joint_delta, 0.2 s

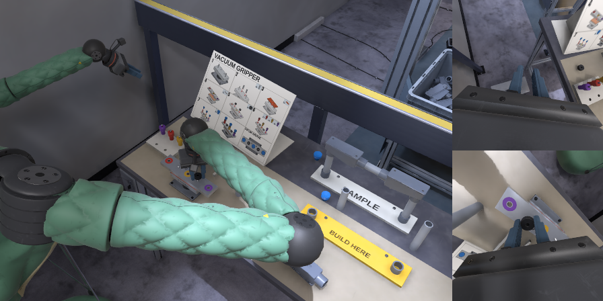R joints 63 62 -84 125 -111 83 -158, 583 -274 100, 0 0 -100, -67 74 0, 26. L joints 40 41 -40 99 -123 59 -3, 898 221 157, 55 -45 -70, -62 -78 1, 19. Torso joints 744. Camera -142 -794 1153, 60 34 -72, 49 -87 0

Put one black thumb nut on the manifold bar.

R499496500498498499503474
